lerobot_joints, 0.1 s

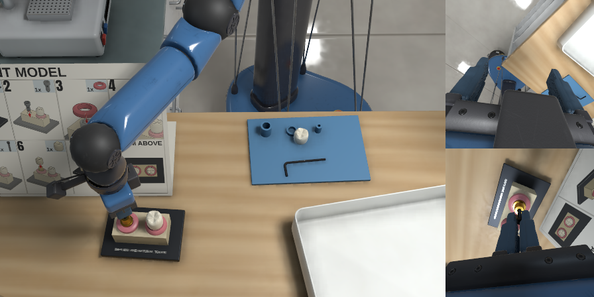R joints 66 39 57 0 -96 -150, 311 -745 129, 0 0 -100, -99 11 0, 9. L joints -21 48 66 0 -114 21, 638 -2 267, 0 0 -100, 0 -100 0, 94. Torso joints 808. Base. Camera 758 -809 1039, -42 28 -86, 56 83 -1
{"right_j1.pos": 66.5, "right_j2.pos": 39.3, "right_j3.pos": 56.8, "right_j4.pos": 0.1, "right_j5.pos": -96.2, "right_j6.pos": -150.2, "right_grip.pos": 9, "left_j1.pos": -21.3, "left_j2.pos": 47.7, "left_j3.pos": 66.2, "left_j4.pos": 0.0, "left_j5.pos": -113.9, "left_j6.pos": 21.3, "left_grip.pos": 100, "t1.pos": 808.2, "forward.pos": 0.0, "left.pos": 0.0, "turn_left.pos": 0.0}

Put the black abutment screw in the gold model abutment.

{"right_j1.pos": 66.4, "right_j2.pos": 39.3, "right_j3.pos": 55.8, "right_j4.pos": 0.1, "right_j5.pos": -95.1, "right_j6.pos": -150.1, "right_grip.pos": 0, "left_j1.pos": -21.3, "left_j2.pos": 47.7, "left_j3.pos": 66.2, "left_j4.pos": 0.0, "left_j5.pos": -113.9, "left_j6.pos": 21.3, "left_grip.pos": 100, "t1.pos": 808.2, "forward.pos": 0.0, "left.pos": 0.0, "turn_left.pos": 0.0}
